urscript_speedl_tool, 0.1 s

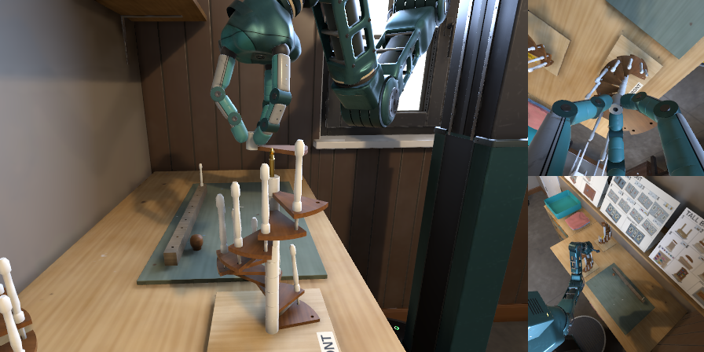R -13 57 389, -10 98 -18, 99 12 10, 12, tips 0 -14 152, 13 8 152, -12 7 152. Base. Camera 337, 0 28 96, 100 1 0

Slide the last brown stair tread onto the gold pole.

speedl(in_tool([-0.142, 0.028, -0.036, -0.10, 0.04, -0.29]), a=5)
rq_move(254)
set_thumb([0.000, 0.000, 0.000])
set_index([0.000, 0.000, 0.000])
set_middle([0.000, 0.000, 0.000])
set_base([0.000, 0.000, 0.00])
